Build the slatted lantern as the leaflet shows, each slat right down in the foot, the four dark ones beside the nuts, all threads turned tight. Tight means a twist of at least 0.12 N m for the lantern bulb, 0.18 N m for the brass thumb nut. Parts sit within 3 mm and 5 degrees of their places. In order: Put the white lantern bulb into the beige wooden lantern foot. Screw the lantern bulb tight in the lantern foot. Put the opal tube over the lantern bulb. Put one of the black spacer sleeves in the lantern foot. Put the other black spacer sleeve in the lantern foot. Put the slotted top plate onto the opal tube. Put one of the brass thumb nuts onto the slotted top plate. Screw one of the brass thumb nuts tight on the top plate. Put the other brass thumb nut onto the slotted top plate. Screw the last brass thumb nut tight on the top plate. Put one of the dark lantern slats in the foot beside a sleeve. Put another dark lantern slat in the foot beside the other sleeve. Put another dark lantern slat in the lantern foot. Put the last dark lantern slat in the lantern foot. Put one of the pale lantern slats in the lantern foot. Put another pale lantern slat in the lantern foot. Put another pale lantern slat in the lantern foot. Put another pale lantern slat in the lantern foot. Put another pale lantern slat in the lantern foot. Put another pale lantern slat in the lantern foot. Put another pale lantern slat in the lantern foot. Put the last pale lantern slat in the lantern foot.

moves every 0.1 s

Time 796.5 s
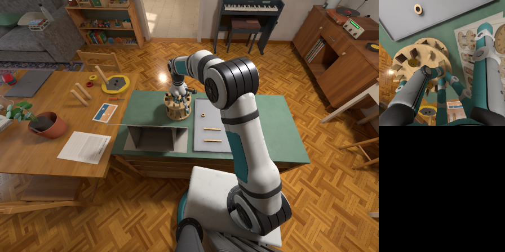C559 R483666396498600503403499476003t500491647i600468640m505508647r494508647l411471645e523555312

R501519499t498514491
R501513499t498514491
R501509498t498514491
R501508498t498514491
R501507499t498514491
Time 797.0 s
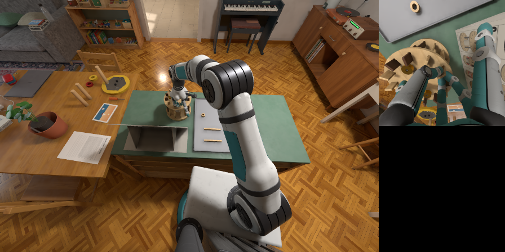C559 R483673396498600503403499476003t500491647i600468640m505508647r494508647l411471645e521558314

R501504499t498514491
R501502499t498514491
Rt498514491
Rt498514491
Rt498514491
Rt497514491
Rt499508495m495492495r503496497
Rt500501500m500499500r500499500
Rt500499500m500501500r500501500
Rm501501500r500501500
Rt500500499r500501499
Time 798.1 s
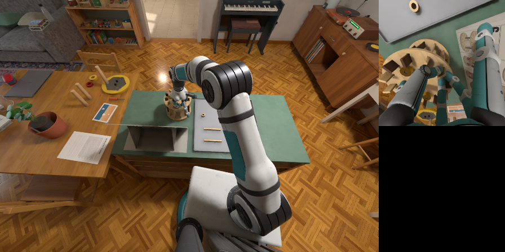C559 R483674396498600503403499476007t500489647i600468640m507510648r492510648l411471645e521559315

Rt500499499m500501499
R501496498t500496499m502503499r498503499
R501491498t500491499i506498495m504506499r496506499l489496493
R500483496500499500500t500489500i510497492m506508500r495508500l484495490
R500474490500498500500t500489500i510497492m507509500r494509500l483494489
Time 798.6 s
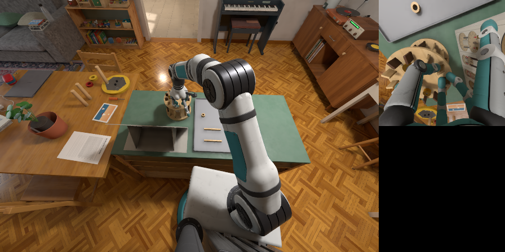C559 R483670395498600503403499475023t500480646i606466636m511516647r488516646l400468639e522557313

R500464482500496500500t500490501i508497493m507509500r493510501l486495490
R499455474500494500500t500492500i505498495m506508500l491497493
R499450467499493500500m504505500l495498495
R499449464499493499500l497499497
R499451462499492499500
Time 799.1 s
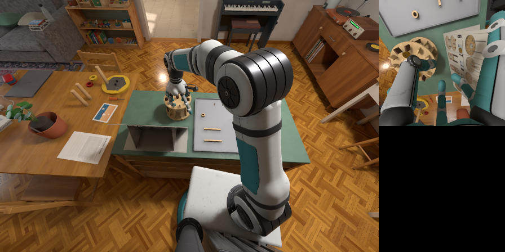C559 R482645380498600503407499464044t500470646i612463630m518524646r482524647l390464632e526542298

R498455459499492499500
R498464454499491499500l496499496
R498477447498489499500
R498487443498489499500
R498494443499489499500l497499497
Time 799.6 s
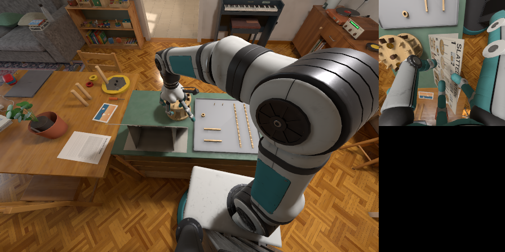C559 R480631353500600501415500447044t500470646i612463629m518524647r482524647l389464631e534530277

R498497451499490500500
R499498464498493500500
R499499479498496500500
R500500491
hold
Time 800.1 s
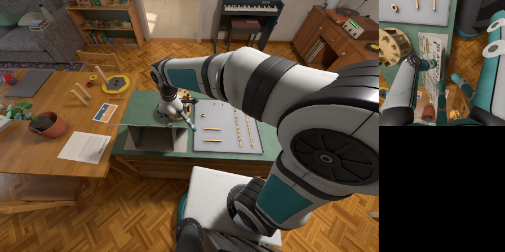C559 R480631340500600500420500440044t500470646i612463629m518524647r482524647l389464630e538527267

R501499500500500500500
hold
hold
hold
hold
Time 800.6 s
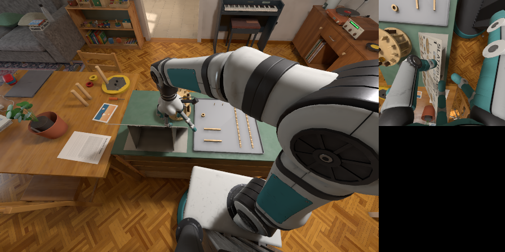C559 R480631340500600500420500440044t500470646i612463629m518524647r482524647l388464630e538527267

hold
hold
hold
hold
hold
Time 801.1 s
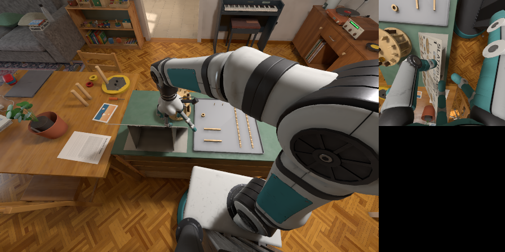C559 R480631340500600500420500440044t500470646i612463629m518524647r482524647l388464630e538527267

done
